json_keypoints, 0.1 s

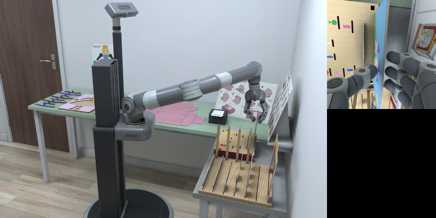R 765 34 203, 17 -3 -98, 96 -23 17, 14, tips 0 -20 175, 30 18 178, 0 18 178, -30 17 178. Base. Camera 380 -1638 858, -9 93 -35, 100 9 0
{"arm": {"points": [744.4, 38.1, 320.9, 748.4, 38.0, 199.8, 781.2, 30.0, 205.7], "thumb": [0.0, -19.7, 175.4], "index": [30.3, 17.6, 177.8], "middle": [0.0, 17.8, 177.6], "ring": [-30.3, 17.3, 177.8]}, "base": [0.0, 0.0, 0.000]}

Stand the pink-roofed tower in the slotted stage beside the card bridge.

{"arm": {"points": [744.5, 38.1, 323.8, 745.3, 38.8, 202.1, 784.5, 29.2, 209.2], "thumb": [0.0, -24.7, 175.4], "index": [30.3, 22.6, 177.8], "middle": [0.0, 22.8, 177.6], "ring": [-30.3, 22.3, 177.8]}}
